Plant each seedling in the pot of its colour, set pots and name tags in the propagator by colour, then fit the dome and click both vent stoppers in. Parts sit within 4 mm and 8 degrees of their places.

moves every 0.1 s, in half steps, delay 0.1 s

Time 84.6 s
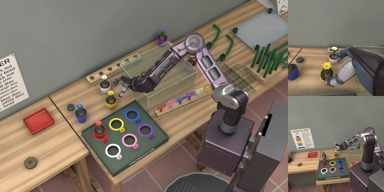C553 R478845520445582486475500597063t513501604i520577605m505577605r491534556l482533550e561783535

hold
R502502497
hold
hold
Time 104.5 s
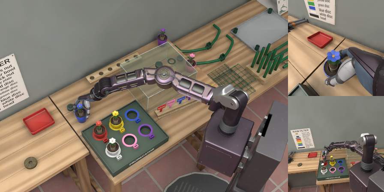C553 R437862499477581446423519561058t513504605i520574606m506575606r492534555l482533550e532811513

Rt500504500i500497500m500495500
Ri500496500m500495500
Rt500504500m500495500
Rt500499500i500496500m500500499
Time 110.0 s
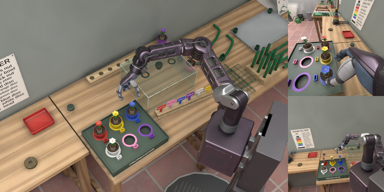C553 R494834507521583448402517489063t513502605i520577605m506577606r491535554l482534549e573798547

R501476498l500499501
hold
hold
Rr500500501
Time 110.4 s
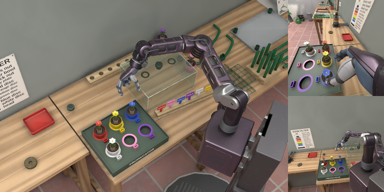C553 R494830507521583448402517489063t513502605i520577605m506577606r491534556l482533550e573797546

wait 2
B497497496
B489489486
B477477472
B466468461
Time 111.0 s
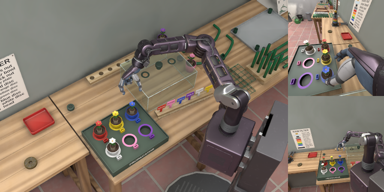C553 R501830513519583447402518493063t513502605i520577605m506577606r491534556l482533550e583797549

B462464456
B465467459
B474475469
B486487483
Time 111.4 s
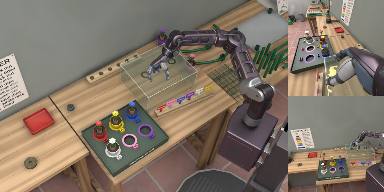C553 R532829529512583445402517504063t513502605i520577605m506577606r491534556l482533550e615797555

hold
hold
hold
hold
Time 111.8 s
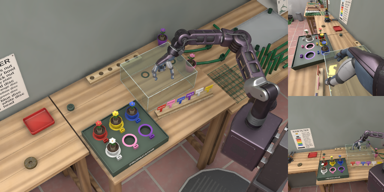C553 R533830529512583445402518505063t513502605i520577605m506577606r491534556l482533550e617797555

hold
hold
hold
R513494513502506501500
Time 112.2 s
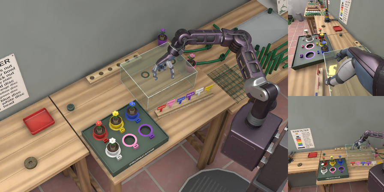C553 R533830529512583445402517505063t513502605i520577605m506577606r491534556l482533550e617797555

R530488533500514503500
R557492564501526506500
R577502587501534508500
R592512604503540510500
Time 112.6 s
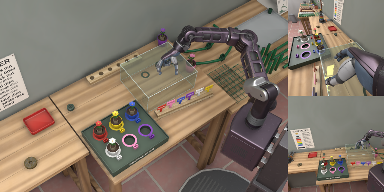C553 R542829540501583445403514519063t513502605i520577605m506577606r491534556l482533550e631799558

R598516611504544511500e628526495
R600522613503546510500
R598524611501546511500
R597530613501546511500
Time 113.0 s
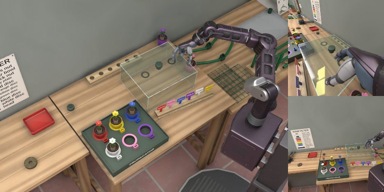C553 R560833562479583449412507547063t513502605i520577605m506577606r491534556l482533550e654805556

R594536611503544510500
R584546598504540508500
R568554578504532505500
R542556547502520504500
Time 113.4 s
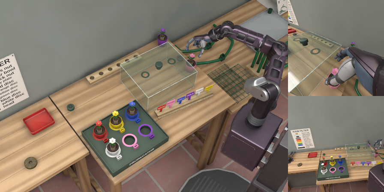C553 R576841582461582458427501569063t513502605i520577605m506577606r491534556l482533550e668811551

R517550521
R503530502
R500512497
hold
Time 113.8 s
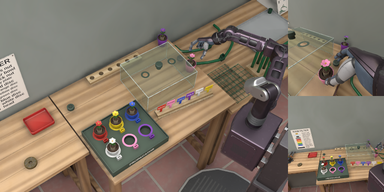C553 R578848585459582460430500571063t513502605i520577605m506577606r491534556l482533550e669813550

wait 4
R497498498
R496500499
hold
hold
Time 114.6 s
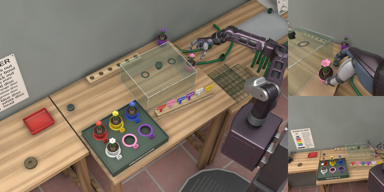C553 R578848585459582460430500571063t513502605i520577605m506577606r491534556l482533550e669813550

R500498497
hold
R498508496
R495526494
R489544489
R482556481
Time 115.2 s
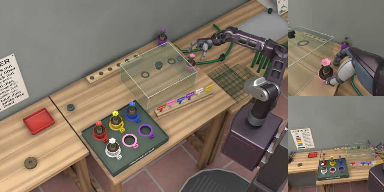C553 R577851585459582460430500571063t513502605i520577605m506577606r491534556l482533550e669813551

R479556478
R479548478
R485530483
hold
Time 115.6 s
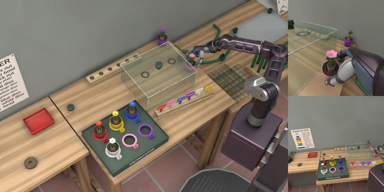C553 R574861581459582460430500571063t513502605i520577605m506577606r491534556l482533550e666814552

R498504496
hold
hold
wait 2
Rt500503500i500495500m500495500
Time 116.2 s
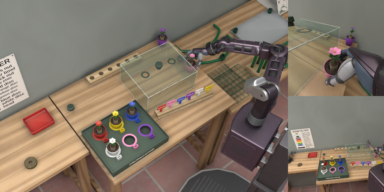C553 R573862581459582460430500571063t513502605i520577605m506577606r491534556l482533550e666814552

hold
Rt500503500i500495500
Rt500503500i500495500m500495500
Rt500503500i500495500m500495500
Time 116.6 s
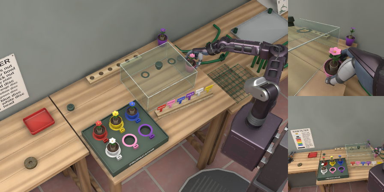C553 R573862581459582460430500571054t513505605i520572605m505572606r491534556l482533550e666814552

Rt500503500i500495500m500495500
Rt500499500i499500500m500498500
Rt500504500i499499500m500498499r500500499
Rt500508500i499497500m500497499r500500497l501500498
